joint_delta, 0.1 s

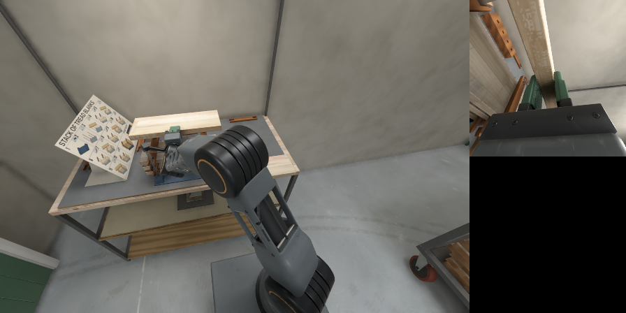R joints -36 32 104 47 -54 -120, 619 269 288, 100 0 -3, 3 -1 100, 24. Torso joints 497. Base. Head -12 46. Camera 20 151 727, 68 -14 -72, -20 -98 0

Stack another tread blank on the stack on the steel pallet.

R490531457505496489476 B500500500 E500500
